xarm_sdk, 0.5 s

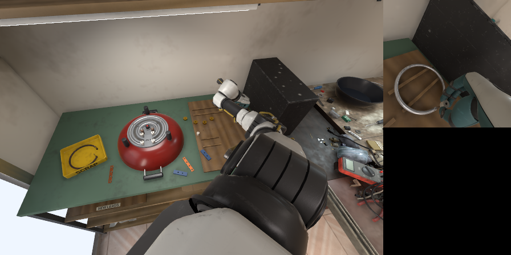R 250 -754 76, -3 -3 -100, -42 -90 4, 6, tips 15 37 123, 23 59 125, 7 56 124, -10 43 56, -22 42 51. Base. Head -51 51. Camera 38 -66 732, 40 -49 -78, -78 -63 0
arm.set_servo_cartesian([250.3, -753.6, 75.9, 177.6, 0.8, -25.1])
arm.set_gripper_position(49)
arm.move_thumb(15.3, 37.0, 123.3)
arm.move_index(23.4, 58.7, 124.7)
arm.move_middle(6.7, 56.3, 124.5)
arm.move_ring(-10.3, 43.2, 56.1)
arm.move_little(-22.0, 41.5, 51.2)
base.move(0.0, 0.0, 0.0)
head.move(-51.0, 50.9)

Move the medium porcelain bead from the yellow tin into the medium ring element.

arm.set_servo_cartesian([249.9, -753.8, 63.4, 177.6, 0.8, -25.1])
arm.set_gripper_position(0)
arm.move_thumb(15.7, 48.5, 119.8)
arm.move_index(22.3, 53.4, 122.8)
arm.move_middle(6.3, 50.3, 121.6)
arm.move_ring(-10.7, 42.7, 55.6)
arm.move_little(-21.5, 41.5, 51.2)
base.move(0.0, -0.1, 0.0)
